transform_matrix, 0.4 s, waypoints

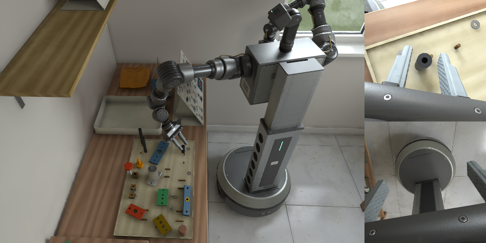R 377 -86 994, 0 0 -100, 0 -100 0, 110. L -126 568 867, -50 -46 -73, -68 73 0, 36. Base. Camera -1050 735 2063, 67 -12 -73, -20 -98 -2
right matrix: 1.000 0.000 0.000 0.377 0.000 -1.000 0.000 -0.086 0.000 0.000 -1.000 0.994; gripper: 0.110
left matrix: -0.535 -0.683 -0.497 -0.126 -0.501 0.730 -0.465 0.568 0.680 0.000 -0.733 0.867; gripper: 0.036
base: 0.000 0.000 0.000

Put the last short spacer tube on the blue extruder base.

right matrix: 1.000 0.000 0.000 0.377 0.000 -1.000 0.000 -0.087 0.000 0.000 -1.000 0.995
left matrix: -0.537 -0.681 -0.498 -0.126 -0.494 0.732 -0.469 0.568 0.684 -0.006 -0.729 0.850
